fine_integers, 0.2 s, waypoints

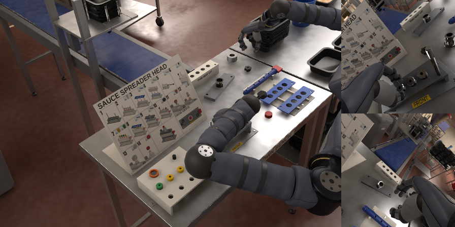R 539 -336 231, 0 0 -100, 100 -8 0, 35, tips 15 22 125, 23 72 126, 6 72 125, -10 40 66, -21 39 60. L 467 5 77, 0 0 -100, -98 22 0, 17, tips 15 -30 124, 24 -61 126, 6 -62 125, -10 -43 56, -22 -41 51. Base. Camera 6 916 1070, 47 -59 -66, -83 -55 -9
53862,-33580,23129,23079,21288,22,3519,1460,2185,12458,2338,7230,12568,601,7179,12530,-983,4016,6593,-2140,3928,5979,46735,506,7744,-19579,24535,13,1673,1521,-2959,12428,2389,-6091,12557,647,-6173,12514,-997,-4276,5569,-2166,-4142,5121,0,0,0

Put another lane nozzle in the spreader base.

53378,-30219,24510,22611,21788,22,3563,1468,2163,12459,2331,7258,12590,598,7196,12535,-989,4019,6520,-2117,3930,5988,46742,527,7741,-19686,24452,4,1841,1532,-2886,12426,2389,-6291,12557,647,-6373,12514,-1009,-4300,5525,-2126,-4141,5130,-18,0,-1
